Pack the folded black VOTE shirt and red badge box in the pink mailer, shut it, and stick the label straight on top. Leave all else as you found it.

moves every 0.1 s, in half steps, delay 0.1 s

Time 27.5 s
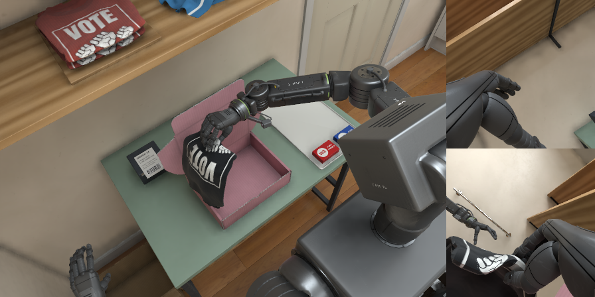C555 R471684379441564451450423459013t513514604i518541605m503540605r489538602l477540591e581666406 L400702307474556579530582452080t513511603i518411604m503410605r489410602l476412586e477694218

hold
hold
hold
hold
hold
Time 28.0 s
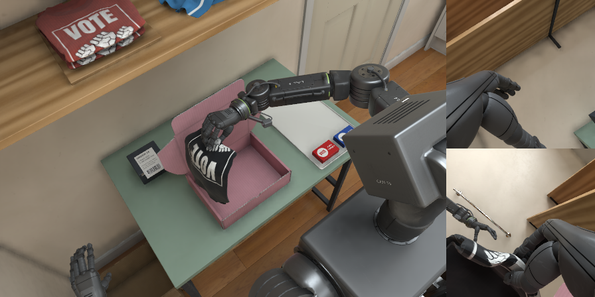C555 R472684379441564451450423459013t513514604i518541605m503540605r489538602l477540591e581666406 L400702307474556579530582452080t513511603i518411604m503410605r489410602l476412586e477694218

hold
Le495492497
Le486474488
Le477454479
Le472442476
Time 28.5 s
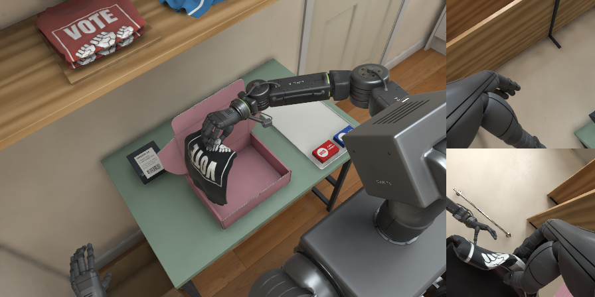C555 R472684379441564451451423459013t513514604i518541605m503540605r489538602l477540591e581666406 L400701307474556579530582452080t513511603i518411604m503410605r489410602l476412586e477693218

Le468436479
Le466436482
Le467434485
Le465434488
Le463430494
